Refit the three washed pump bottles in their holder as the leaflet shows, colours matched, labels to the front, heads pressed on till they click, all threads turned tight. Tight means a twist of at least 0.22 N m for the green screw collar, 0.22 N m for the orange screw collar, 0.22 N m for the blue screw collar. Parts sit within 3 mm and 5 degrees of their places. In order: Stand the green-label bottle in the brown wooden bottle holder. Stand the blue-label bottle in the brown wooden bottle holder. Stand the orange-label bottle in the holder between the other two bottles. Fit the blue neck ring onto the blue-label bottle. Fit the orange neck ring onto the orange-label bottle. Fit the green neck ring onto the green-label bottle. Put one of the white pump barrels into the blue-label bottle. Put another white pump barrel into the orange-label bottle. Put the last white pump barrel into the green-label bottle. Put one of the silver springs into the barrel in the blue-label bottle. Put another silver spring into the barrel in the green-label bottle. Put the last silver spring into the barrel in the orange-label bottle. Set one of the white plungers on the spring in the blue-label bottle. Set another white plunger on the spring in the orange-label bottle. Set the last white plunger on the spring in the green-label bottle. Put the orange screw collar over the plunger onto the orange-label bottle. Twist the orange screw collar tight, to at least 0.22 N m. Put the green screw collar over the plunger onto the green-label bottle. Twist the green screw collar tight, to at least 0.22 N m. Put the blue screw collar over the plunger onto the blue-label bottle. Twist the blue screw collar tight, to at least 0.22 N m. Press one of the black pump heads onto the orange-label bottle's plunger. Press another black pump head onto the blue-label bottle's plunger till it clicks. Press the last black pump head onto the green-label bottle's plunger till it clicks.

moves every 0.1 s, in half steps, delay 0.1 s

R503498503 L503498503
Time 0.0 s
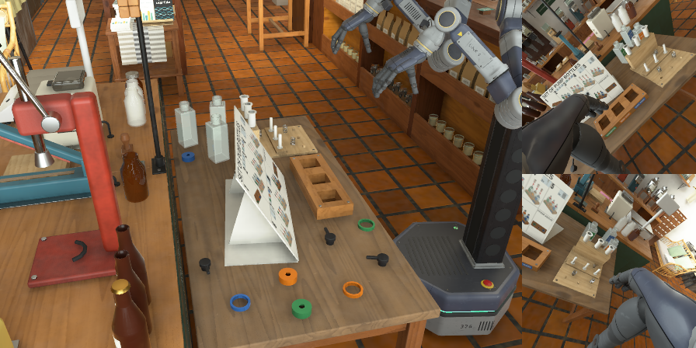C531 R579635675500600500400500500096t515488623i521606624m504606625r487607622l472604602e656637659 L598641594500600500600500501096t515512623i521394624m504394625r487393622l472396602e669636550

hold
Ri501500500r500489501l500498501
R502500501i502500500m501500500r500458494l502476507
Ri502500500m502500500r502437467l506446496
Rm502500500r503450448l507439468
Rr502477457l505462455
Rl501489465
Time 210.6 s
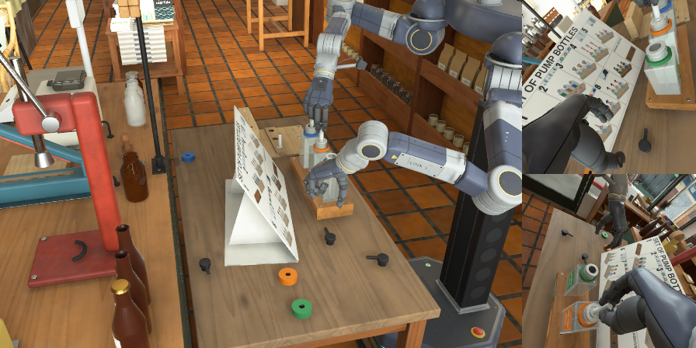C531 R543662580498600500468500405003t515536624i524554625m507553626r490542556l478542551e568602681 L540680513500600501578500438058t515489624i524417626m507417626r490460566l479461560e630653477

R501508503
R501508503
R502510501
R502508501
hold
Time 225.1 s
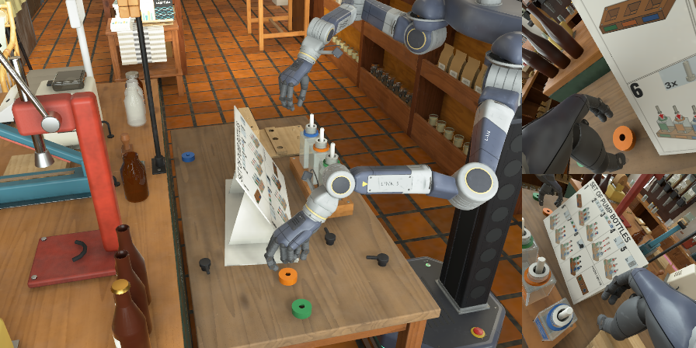C531 R525658611499600500422499437023t515528624i524566625m507566625r490540566l479539559e583602698 L514702479500600500593500536061t515491624i524415626m507415626r490460566l479461560e617655485

R458506606501522498500e539512529
R461506596503518499500e530512522
R467504580502514501500e521512514
R476502560500512500500e514510509
R486500538500508500500e504502501
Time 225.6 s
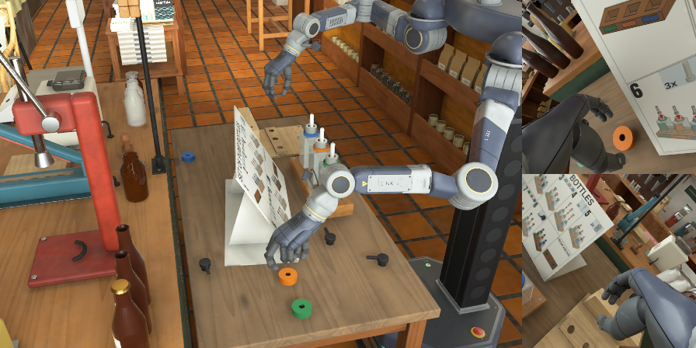C531 R514660639500600500412500452023t515528624i524566625m507566625r490540566l479539559e594605706 L514702480500600500593500536061t515491624i524415626m507415626r490460566l479461560e617655485

hold
R499498502
hold
R503498499
hold
hold
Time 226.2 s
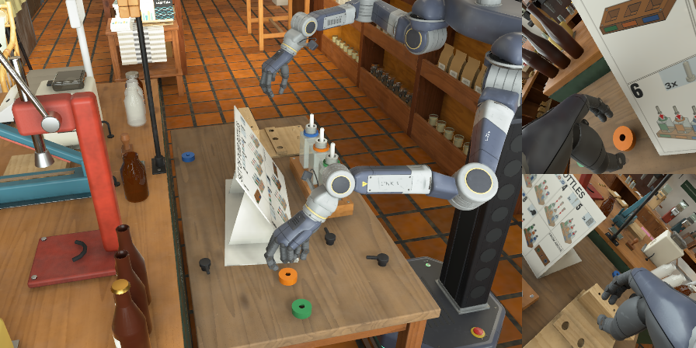C531 R511660643500600500411500455023t515528624i524566625m507566625r490540566l479539559e595606706 L514702479500600500593500536061t515491624i524415626m507415626r490460566l479461560e617655485

R503498497 L503500499
L503500497
hold
hold
hold
L502514501
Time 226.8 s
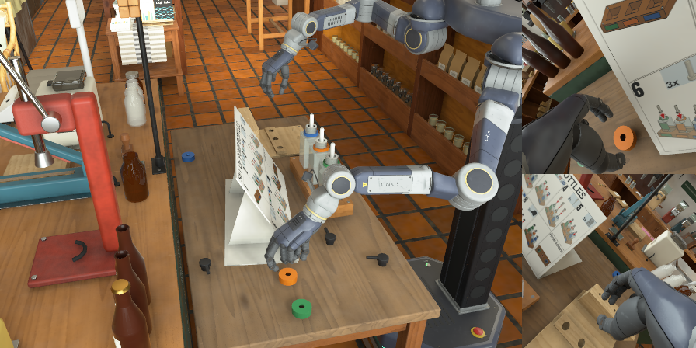C531 R512660643500600500411500455023t515528624i524566625m507566625r490540566l479539559e595606706 L514702479500600500593500536061t515491624i524415626m507415626r490460566l479461560e617655485

L499530502
L499538502
L502538501
L502534501
R504498499 L502526501
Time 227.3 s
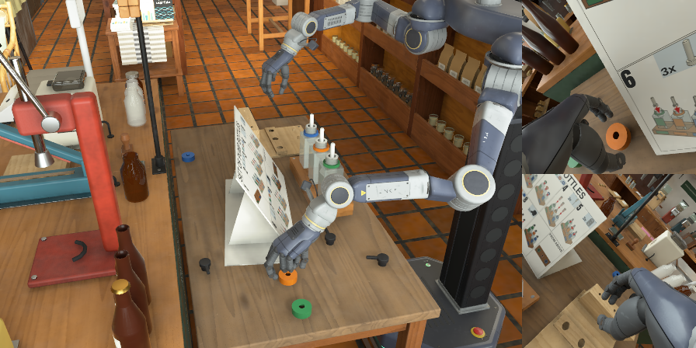C531 R512660643500600500411500455023t515528624i524566625m507566625r490540566l479539559e595606706 L513710479500600500593500536061t515491624i524415626m507415626r490460566l479461560e617658487

L502512501
hold
hold
Lt500496500i500504500m500504500
L503498499t500488500i500511500m500512500
Lt500488500i500511500m500512500
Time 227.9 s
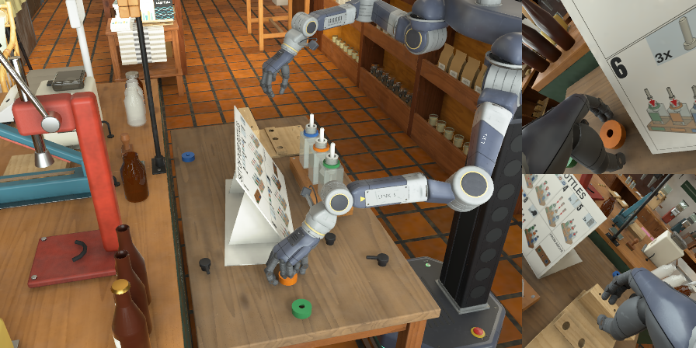C531 R512660643500600500411500455023t515528624i524566625m507566625r490540566l479539559e595606706 L514714479500600500593500536060t515490624i524416626m507416626r490460566l479461560e617659488

Lt500497500i500501500m500502500l500500499
Lt500492499i500503499m500503499r500500498l500500498
Lt501486498i499506499m500506498r500500497l500500497
Lt501483496i499509498m499509497r500500497
Lr500500497l501500497
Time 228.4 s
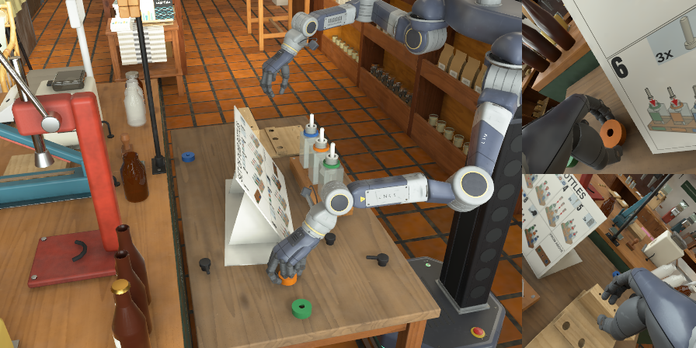C531 R512660643500600500411500455023t515528624i524566625m507566625r490540566l479539559e595606706 L514714479500600500593500536040t515480624i524425625m507425625r490460564l479460558e617659488

L502496501t501484497i499510499m500509498r500500497
L502480501t501484497r500500497l501499498
L502460501r500500497l500500498e498482489
L504438501500502500500
L504420506t501483496r500499497l500500498
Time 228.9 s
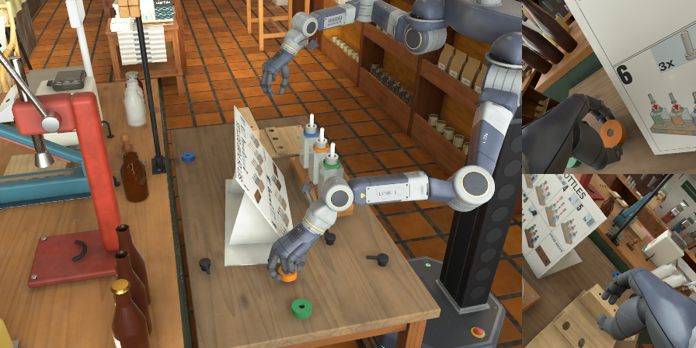C531 R512660643500600500411500455023t515528624i524566625m507566625r490540566l479539559e595605706 L514709479500600500593500536039t515480624i523426626m506426625r490460560l479460554e617657487

L507402517500504500500
L512392532500506500500e493464478
L517394553500506500500r499499499l500499499
L524406570501504498500
L528424587501504498500
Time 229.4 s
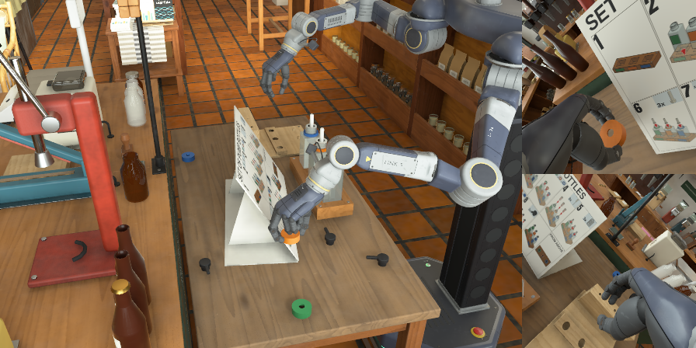C531 R512660643500600500411500455023t515528624i524566625m507566625r490540566l479539559e595605706 L516683487499600499595501532039t515479624i524426626m507426625r490459557l479460552e617650482

L530438600501506498500r500499499l500499499e480486503
L533452608e476486506
L534464612500504500500e471490515
L534466612500504500500e464492523
L536468613501504498500e456490529
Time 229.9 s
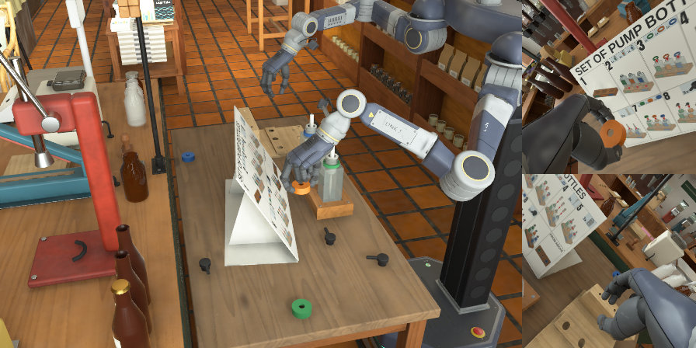C531 R512660643500600500411500455023t515528624i524566625m507566625r490540566l479539559e595605706 L524667514499600499596501529039t515479624i524426626m507426625r490458556l478458551e611646483

L536468613501504498500e450486533
L534466612500506500500e447482540
L534466612e444478548
L537466611501504498500e442476556
L537468611501506498500e441472564
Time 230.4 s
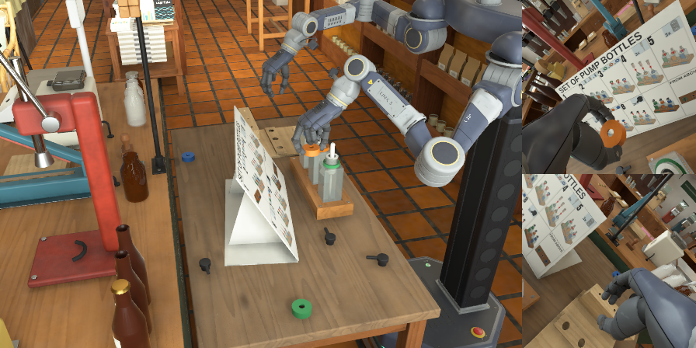C531 R512660643500600500411500455023t515528624i524566625m507566625r490540566l479539559e595605706 L533658545499600499597501525039t515479624i524426626m507426625r490458556l478458551e598642493

L535468610
L532468601502504501500e451458565
L528472587e460440552
L523480566500502500500e470438536
L517486547e480452527
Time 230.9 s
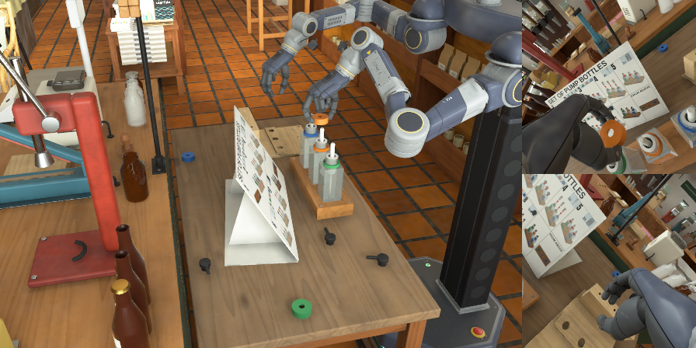C531 R512660643500600500411500455023t515528624i524566625m507566625r490540566l479539559e595605706 L541650572500600500598500521039t515479624i524426626m507426625r490458556l478458551e583631510

L511492523e490474516
L504496506
hold
hold
L503498497500502500500
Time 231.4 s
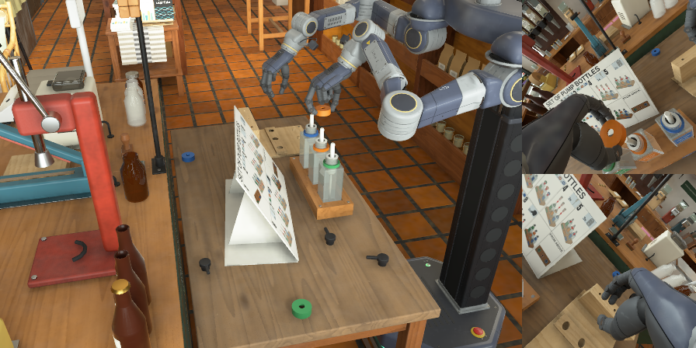C531 R512660643500600500411500455023t515528624i524566625m507566625r490540566l479539559e595605706 L544648581500600499598500521039t515479624i524426626m507426625r490458556l478458551e581624514

hold
L503508497504500501500e504500489
L502524494506498502500e507500479
L503540492506498500500e510510478
L504550495e510522484
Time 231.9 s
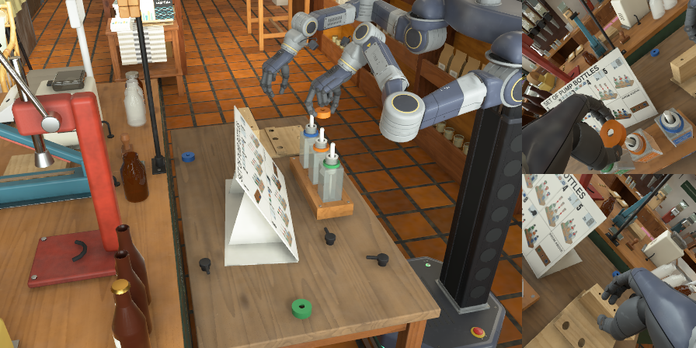C531 R512660643500600500411500455023t515528624i524566625m507566625r490540566l479539559e595605706 L544650581499600501598500521039t515479624i524426626m507426625r490458556l478458551e581624512

L503548497e509524488
L503538499
L503522499
L503508499
hold
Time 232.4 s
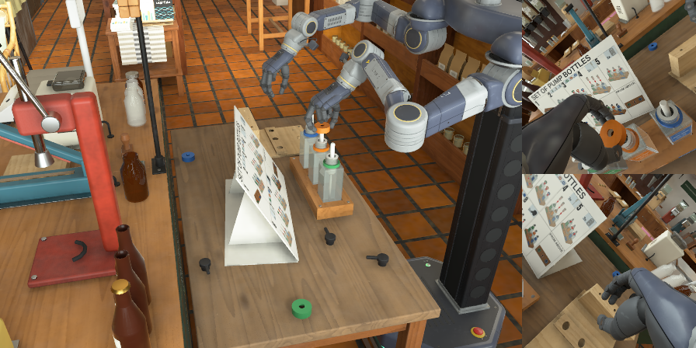C531 R512660643500600500411500455023t515528624i524566625m507566625r490540566l479539559e595605706 L544662580500600503598500521039t515479624i524426626m507426625r490458556l478458551e583629509

hold
hold
hold
hold
L503498497
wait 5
L503502499
L503504499
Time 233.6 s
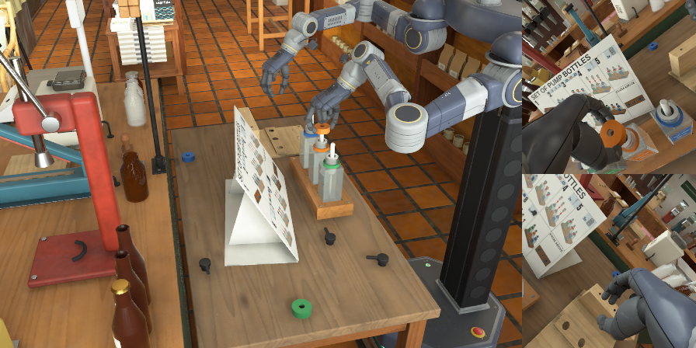C531 R512660643500600500411500455023t515528624i524566625m507566625r490540566l479539559e595605706 L544662580500600503598500521039t515479624i524426626m507426625r490458556l478458551e584629509

L503506499
L503506499
L501508498
L501510498
L503510499
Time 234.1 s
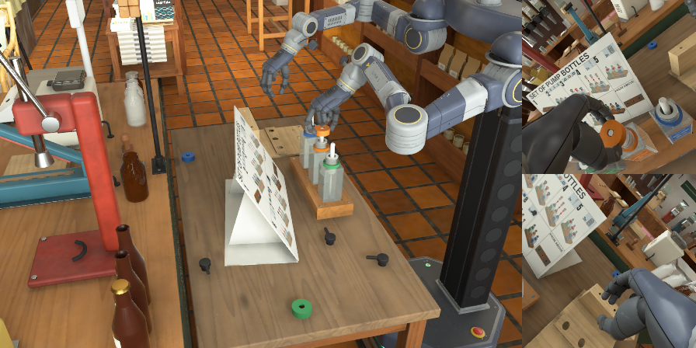C531 R512660643500600500411500455023t515528624i524566625m507566625r490540566l479539559e595605706 L544664580500600503598500521039t515479624i524426626m507426625r490458556l478458551e584630509

L504508499
L503508499
L503510499
L503510499
L503508499
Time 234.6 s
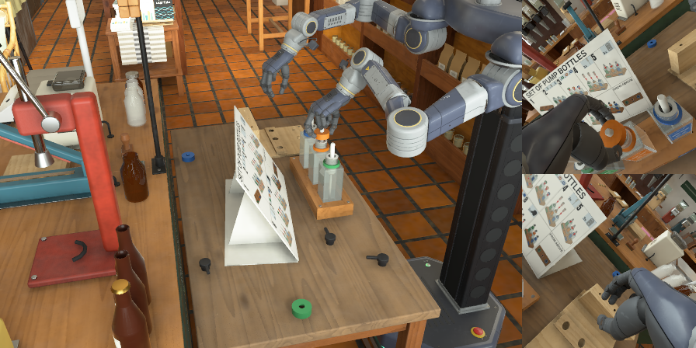C531 R512660643500600500411500455023t515528624i524566625m507566625r490540566l479539559e595605706 L544667580500600503598500521039t515479624i524426626m507426625r490458556l478458551e584632509

L503508499
L503510499
L503510499
L503508499
L501508498
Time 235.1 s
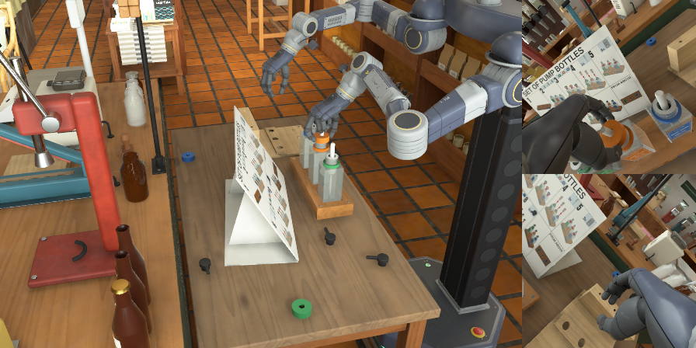C531 R512660643500600500411500455023t515528624i524566625m507566625r490540566l479539559e595605706 L544670581500600503598500521039t515479624i524426626m507426625r490458556l478458551e585634509

L501508498
L503506497
hold
L503500499
Le499494497
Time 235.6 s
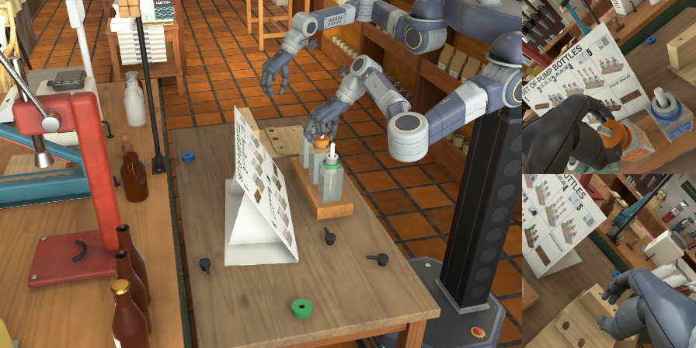C531 R512660643500600500411500455023t515528624i524566625m507566625r490540566l479539559e595605706 L544672580499600503598500521039t515479624i524426626m507426625r490458556l478458551e585635508

hold
hold
L503500499500518500500
L503500499500540500500
L503500497500558500500e527498450
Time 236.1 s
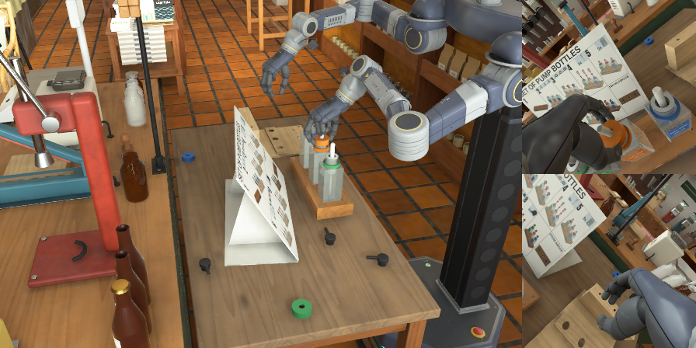C531 R512660643500600500411500455023t515528624i524566625m507566625r490540566l479539559e595605706 L544672581500600503598500519039t515479624i524426626m507426625r490458556l478458551e586634507

L503500497500570500500
L503500499502578501500
L501500498503584499500e531498454
L501500498501588498500
L501500498500588500500
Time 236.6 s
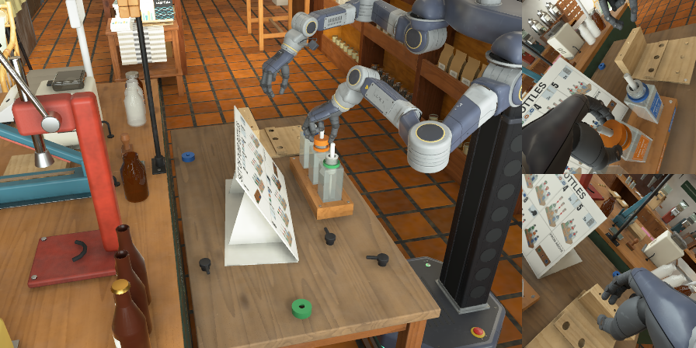C531 R512660643500600500411500455023t515528624i524566625m507566625r490540566l479539559e595606706 L543672580502600502587500450039t515479624i523426626m507426625r490458556l478458551e594634493

L503500499502586501500
L503500499503586499500
L502500501500588500500
L502500501500588500500e466494547
L502500501500588500500
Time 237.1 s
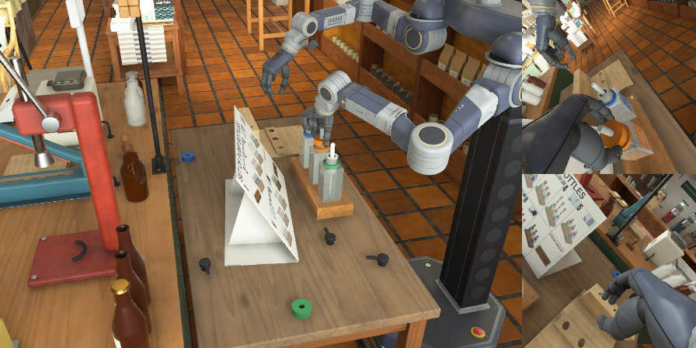C531 R512660643500600500411500455023t515528624i524566625m507566625r490540566l479539559e595606706 L543672580503600501531500405039t515479624i523426626m507426625r490458556l478458551e593636496

L502500501502588501500
L503500499502588501500e456474574
L503500499499586502500
L502500501499580502500
L504498499500574500500
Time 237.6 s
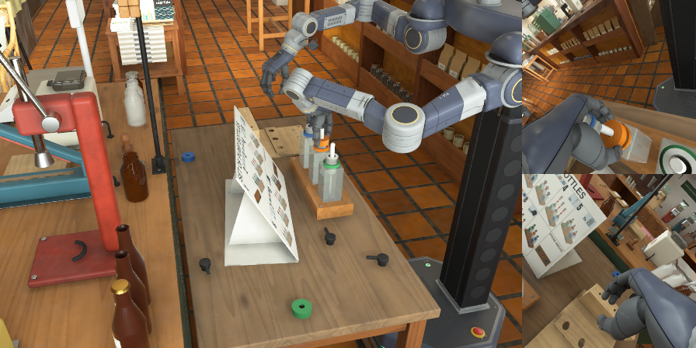C531 R512660643500600500411500455023t515528624i524566625m507566625r490540566l479539559e595605706 L543672580503600499450501413039t515479624i523426626m507426625r490458556l478458551e582630514

L504498499500560500500i500509498m499507499r500499500
L503500499499544502500
L503500497499524502500
hold
hold
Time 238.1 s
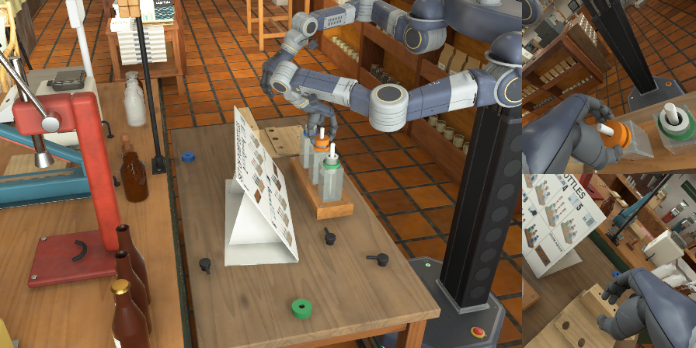C531 R512660643500600500411500455023t515528624i524566625m507566625r490540566l479539559e595605706 L543672581502600498411500454039t515479624i524426625m506426626r490457556l478458551e578625529

hold
L503498499t500488498i499507499m500505499
L503496499t500496500i500502500m500502500
Lt500501500i500499500m500499500
L503498499500498500500t500502500i500498500m500498500
L503498497500482500500t500503500i500497500m500497500e502498484
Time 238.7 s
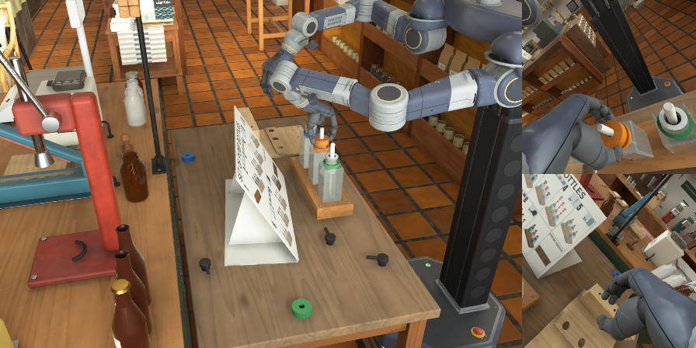C531 R512660643500600500411500455023t515528624i524566625m507566625r490540566l479539559e595605706 L543672581502600497411500455040t515481624i524425626m506426626r490457556l478458551e577625529

L503498497500462500500t500503500i500496500m500496500
L503500497500442500500t500508500i500492500m500492500r500502503l501502502
L503500497500426500500i500494500r500503504l500501503
L504500495500414500500m500496499r500502507l501502506e533530414
L503498497502404501500l500501504
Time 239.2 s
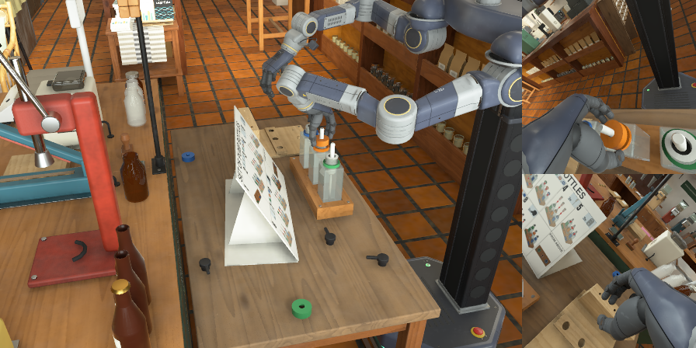C531 R512660643500600500411500455023t515528624i524566625m507566625r490540566l479539559e595605706 L543672581503600498437500422056t515488624i524417626m506417626r490459559l478460553e581629516

L505498498502400501500r500500504e548524415
L505498498500400500500r500500502l500500502
L505500498500404500500r500500502
L504500499502410501500r500500502e531494456
L504498499502414501500l501500501e520498473
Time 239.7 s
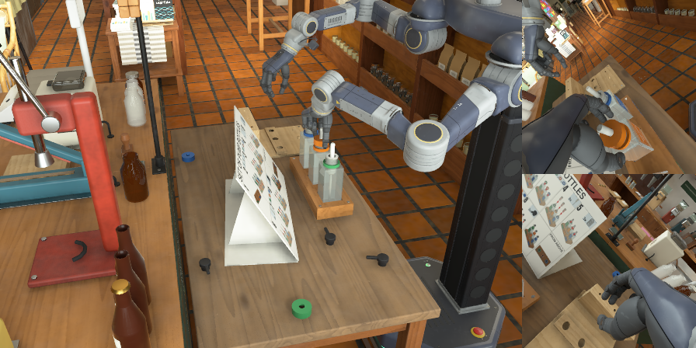C531 R512660643500600500411500455023t515528624i524566625m507566625r490540566l479539559e595605706 L543672580503600500525499403059t515490624i524416626m506416625r490460565l478461558e593635495

L503498499500416500500
L502500501500414500500l500500501
L502498501500412500500
L503498499500412500500
L503500499500406500500e461496556
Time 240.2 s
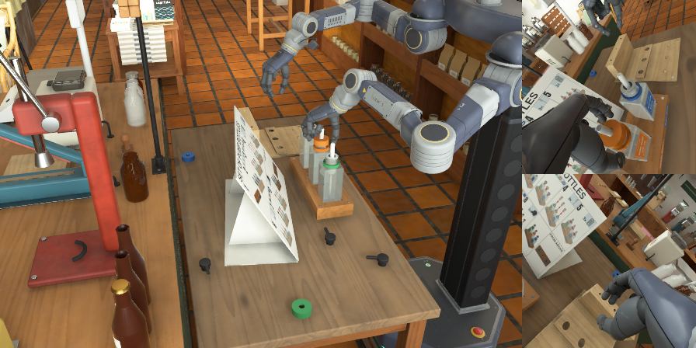C531 R512660643500600500411500455023t515528624i524566625m507566625r490540566l479539559e595605706 L544672580502600503588500452059t515490624i524416626m506416625r490460566l478461559e594633493

L503500499500402500500
L503498499497410501500
L503498499498420499500e465502579
L503500499498436499500
L503500499498454499500
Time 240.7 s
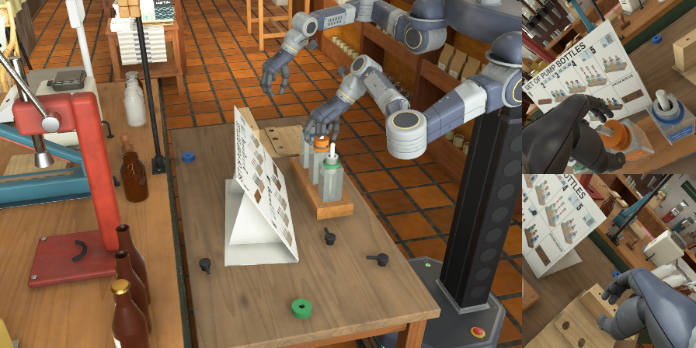C531 R512660643500600500411500455023t515528624i524566625m507566625r490540566l479539559e595605706 L544672581499600503594500533059t515490624i524416626m506416625r490460566l478461559e584634511

L505500498500476500500
hold
L503498499
hold
Lt500496500i499504500m500504500
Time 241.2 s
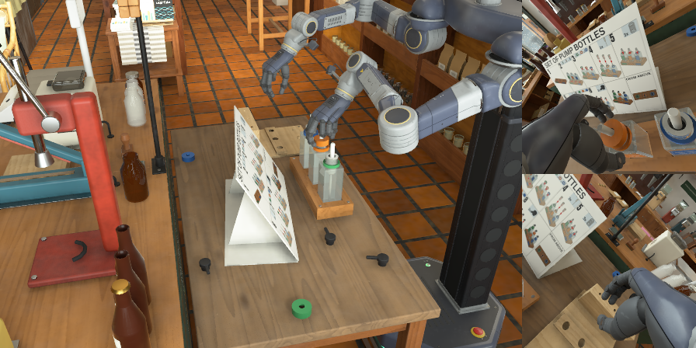C531 R512660643500600500411500455023t515528624i524566625m507566625r490540566l479539559e595605706 L544672581498600503585500553059t515490624i524416626m506416625r490460566l478461559e582635518

L502500501t500488500i499512500m500512500
L502502501t500488500i500512500
Lt500493500i500503500
Li500500499m500500499r500500499
Lt501491498i499504499m500502499r500500497l501500498
L503500499500502500500t501485497i499508499m500506498
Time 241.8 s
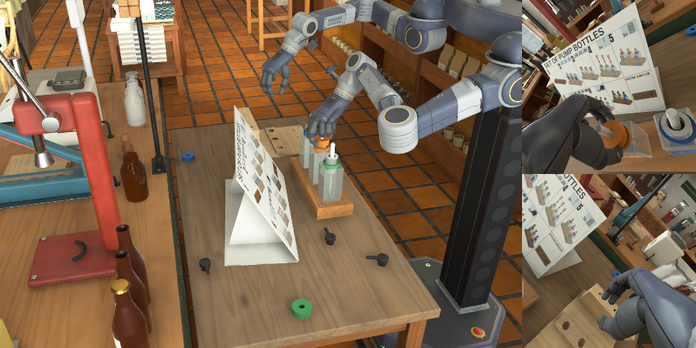C531 R512660643500600500411500455023t515528624i524566625m507566625r490540566l479539559e595605706 L544672581498600503585500553042t515482625i524425626m506425625r490460566l478461559e582635518

L503500499500518500500r500500497l501500497
L503500497500538500500t501485497i499511498m500510498r500500497e509490463
L503500497500556500500t501484497r500500497l501500498
L503500497500570500500r500500497l500500498
L503500497500580500500r500500497l500500498e535496426
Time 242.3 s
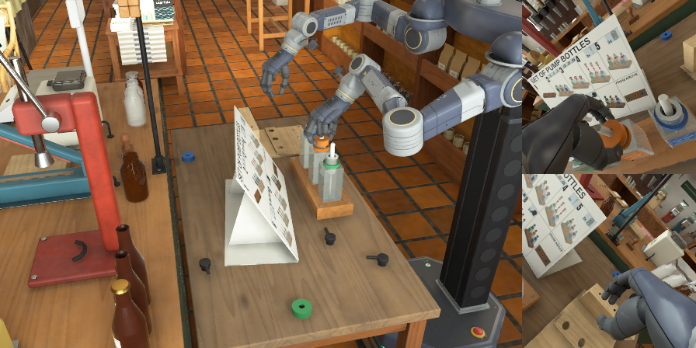C531 R512660643500600500411500455023t515528624i524566625m507566625r490540566l479539559e595605706 L544672581499600503596500529039t516480624i523426625m506426625r490460561l479461556e584634511

L503500497501584498500
L503500497501586498500t500484496r500499497l500499498
L503500499502588501500e535498449
L501500496502586501500
L501500496503584499500r499499499l500499498
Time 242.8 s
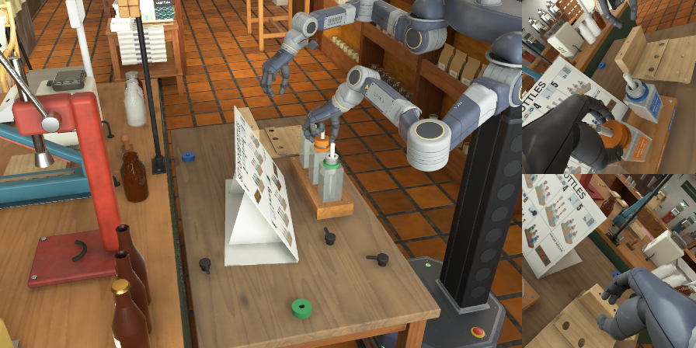C531 R512660643500600500411500455023t515528624i524566625m507566625r490540566l479539559e595605706 L544672581501600502587500451039t516480624i523426625m506427625r490459557l479460553e594633493

L501500498501582498500
L501500498501582498500
L501500498500586500500t499483497r500498499
L501500498500588500500t499485497i500509498m500507498
L503500499500588500500t499483497e461490554
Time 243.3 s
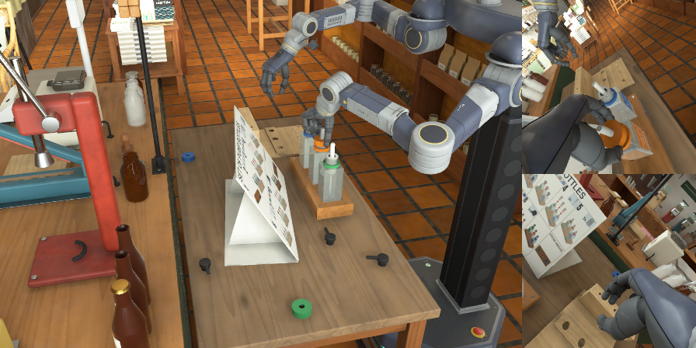C531 R512660643500600500411500455023t515528624i524566625m507566625r490540566l479539559e595605706 L543673580503600501526500403039t516480624i523426625m506427625r490458556l478459551e593635494

L503500499500588500500t500485497i499508499
L502500501500588500500t500488498i499506499m500505499
L502500501502586501500e458472581
L501498498501582503500t500486498i499507499m500506499
L501498498499576502500t500488498i499506499m500505499
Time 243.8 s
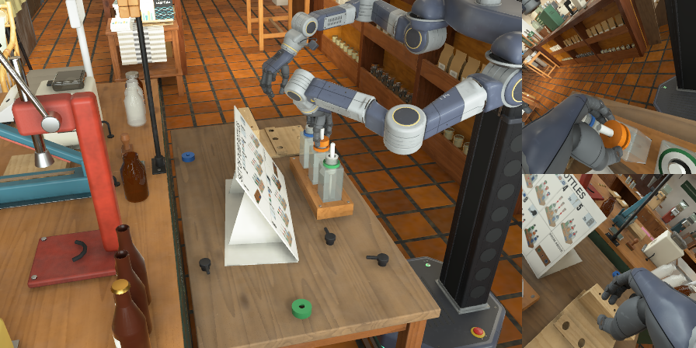C531 R512660643500600500411500455023t515528624i524566625m507566625r490540566l479539559e595605706 L543673581504600499453501412039t515481624i524427625m506427625r490457556l478459551e582630513

L503498499500564500500t500486497i499507499m500506498
L503498499500548500500t500485497i499509499m500507498
L503498499500528500500t500488498i500507499m501506498
hold
hold
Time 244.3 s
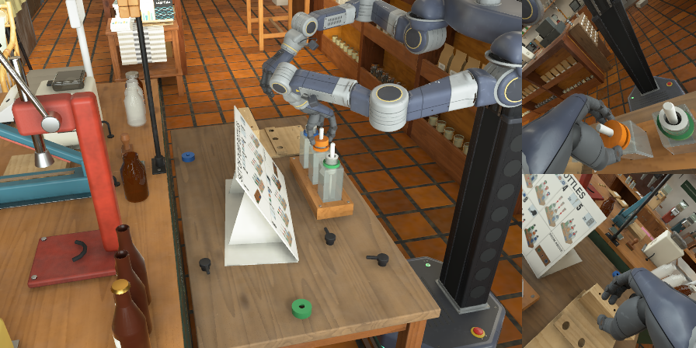C531 R512660643500600500411500455023t515528624i524566625m507566625r490540566l479539559e595605706 L543673581502600498411501454039t515480624i524426626m506427625r490457556l478459551e577625529

L503500497499500502500
Lt500490498i499505499m500505499
L504498499t500496500i500502500m500502500
L504496499t500501500i500499500m500499500
Lt500502500i500498500m500498500
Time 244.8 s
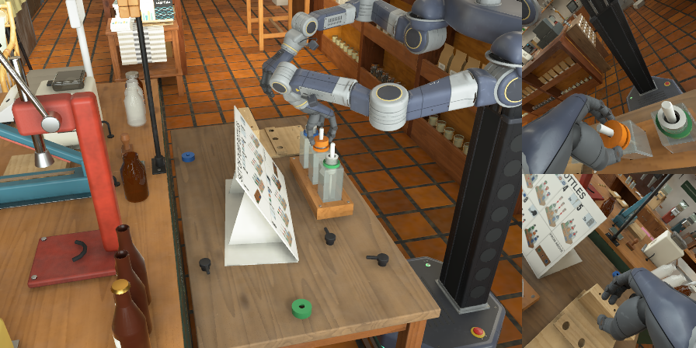C531 R512660643500600500411500455023t515528624i524566625m507566625r490540566l479539559e595605706 L543673581502600497411500455040t515481624i524426626m507426625r490457556l478459551e577625529

L503498497500498500500t500503500i500497500m500497500
L503498497500484500500t500504500i500496500m500496500
L503498497500464500500t500507500i500491500m500492500r500501502l501502502e507506462
L503498497500444500500i500493500r500502506l500502505
L503500497500428500500r500501504l500501504
